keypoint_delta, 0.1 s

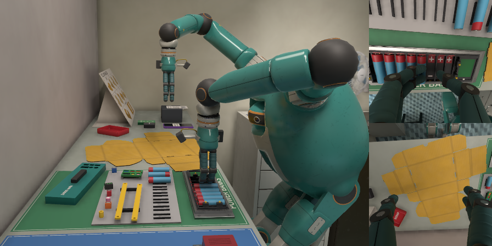R -61 175 1286, 0 100 0, 10 0 -99, 126, tips 0 -75 146, 12 74 147, -12 74 147. L 65 338 865, -1 99 11, -11 -11 99, 20, tips 0 20 146, 12 -17 146, -12 -17 146. Base. Camera 386, 1 22 98, 100 -3 0

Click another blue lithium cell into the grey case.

R500500500499500499499501499 L500511499500500504501500495t500500500i500498501m500497501 B500500500
